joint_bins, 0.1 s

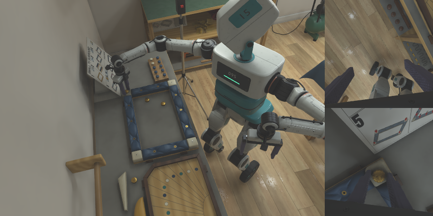R joints 77 70 -77 58 -94 89 57, 463 -606 63, 0 0 -100, -93 -36 0, 40. L joints 118 76 -102 129 105 -97 90, 327 309 177, 0 0 -100, 60 -80 0, 128. Torso joints 348. Base. Camera 963 508 1242, -37 -53 -76, -74 66 -10

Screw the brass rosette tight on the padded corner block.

127 129 129 129 128 128 86 80 128 128 128 128 128 128 128 255 128 128 128 128
